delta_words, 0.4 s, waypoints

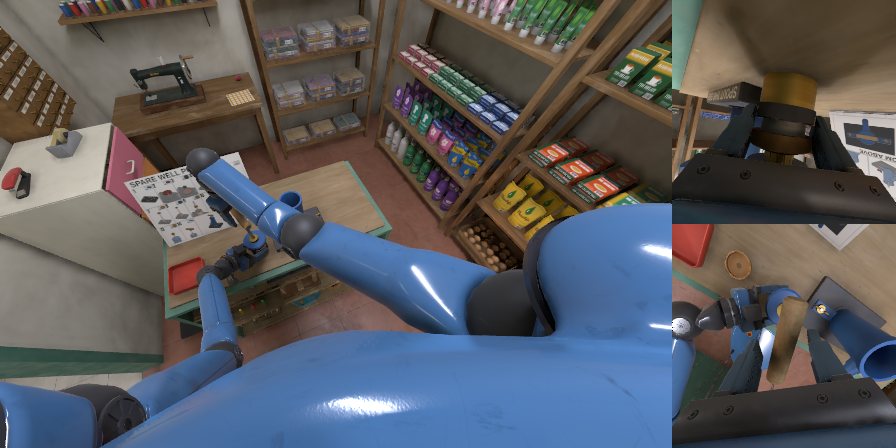R -321 610 413, 1 100 -1, 40 0 92, 56. L -322 839 410, 45 50 74, -85 0 52, 67. Base. Camera 901, 0 85 53, 100 0 0

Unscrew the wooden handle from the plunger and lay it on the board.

R right 1 down 9 ccw 31 close 40 L right 1 up 1 near 1 tipaway 0 close 10 B500500500
